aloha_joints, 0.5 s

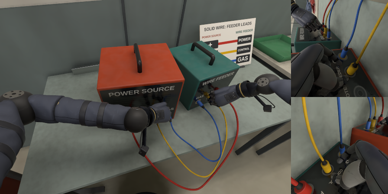R joints 74 78 -94 97 116 -41 -133, 539 -384 95, 75 -1 -66, -33 86 -39, 17, tips 16 25 124, 15 68 126, 6 45 64, -10 43 57, -22 41 52. L joints 75 17 -101 115 24 -59 15, 459 -91 100, 63 7 -77, -5 100 5, 17, tips 17 -26 124, 15 -71 126, 7 -45 64, -10 -42 57, -22 -41 52. Torso joints 697. Base. Head -6 49. Camera 128 -8 606, 66 -7 -75, -10 -100 0
[1.311, 0.304, -1.759, 2.010, 0.411, -1.024, 0.267, 0.18, 0.017, -0.026, 0.124, 0.015, -0.071, 0.126, 0.007, -0.045, 0.064, -0.010, -0.042, 0.057, -0.022, -0.041, 0.052, 1.299, 1.368, -1.633, 1.693, 2.029, -0.708, -2.330, 0.17, 0.016, 0.025, 0.124, 0.015, 0.068, 0.126, 0.006, 0.045, 0.064, -0.010, 0.043, 0.057, -0.022, 0.041, 0.052, 0.697, 0.000, 0.000, 0.000, -0.099, 0.850]

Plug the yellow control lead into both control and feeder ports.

[1.437, 0.416, -1.702, 2.248, 0.540, -1.138, 0.288, 0.43, 0.015, -0.008, 0.124, 0.015, -0.085, 0.126, 0.006, -0.044, 0.074, -0.010, -0.041, 0.065, -0.022, -0.040, 0.057, 1.378, 1.556, -1.557, 1.843, 2.032, -0.861, -2.284, 0.43, 0.015, 0.009, 0.125, 0.015, 0.086, 0.126, 0.006, 0.043, 0.073, -0.010, 0.041, 0.064, -0.022, 0.040, 0.057, 0.696, 0.000, 0.000, -0.001, -0.099, 0.850]
